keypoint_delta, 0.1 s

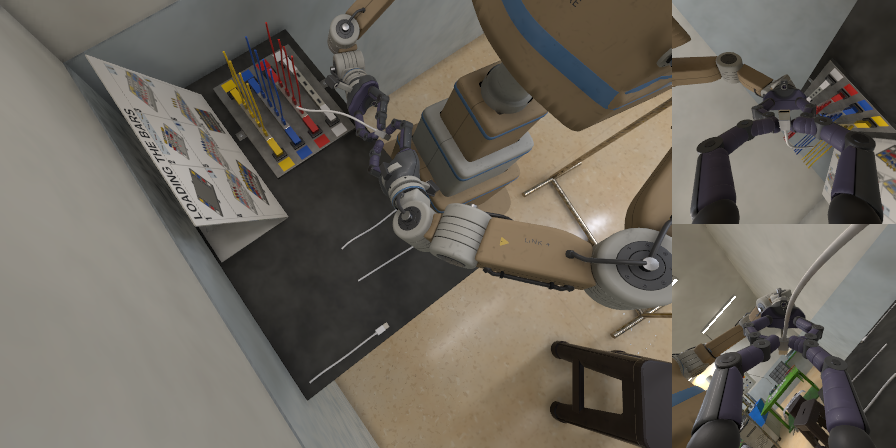R 83 647 359, 22 -37 -90, -46 78 -43, 7, tips 0 -12 146, 0 11 146. L 96 647 347, -16 41 90, -46 78 -43, 19, tips 0 18 130, 0 -17 131. Base. Camera 860, 0 97 25, 100 0 0

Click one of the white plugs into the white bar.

R499501502497505498503494503t500526486i500464477 L500499498498503498502496502t500500500i500500500 B500500500
